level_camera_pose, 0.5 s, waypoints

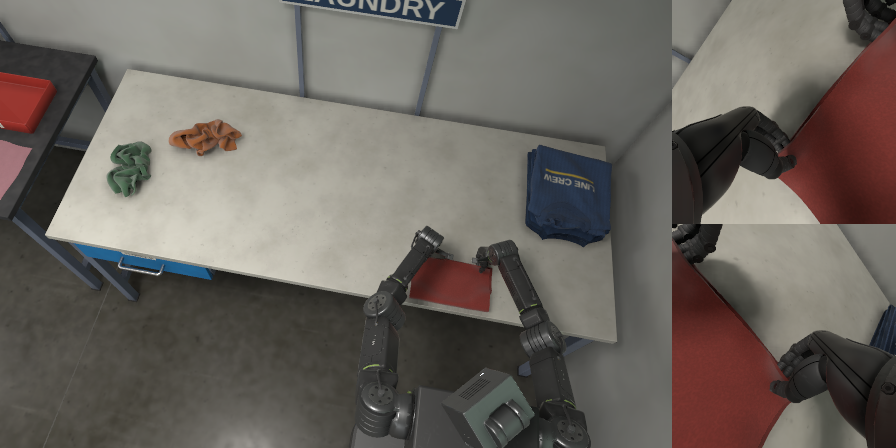R 529 1626 662, -1 94 -34, 1 34 94, 13, tips 13 27 104, 17 53 105, 3 53 105, -11 51 102, -23 52 92. L 341 1625 696, -12 94 -32, -33 -34 -88, 8, tips 12 -29 103, 17 -50 104, 3 -51 105, -11 -50 102, -23 -51 92. Base. Camera 2467, 2 89 45, 100 -2 0
R632907416499594466501534594013t500500500i500500500m500500500r500500500l500500500 L585906424488594468467466412008t500500500i500500500m500500500r500500500l500500500 B500500500

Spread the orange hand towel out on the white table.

R632897414500597478501522597026t500492500i500507500m500507500r500509500l500509500 L584896423492597479466478409028t500511501i501489501m500490500r500489500l500488500
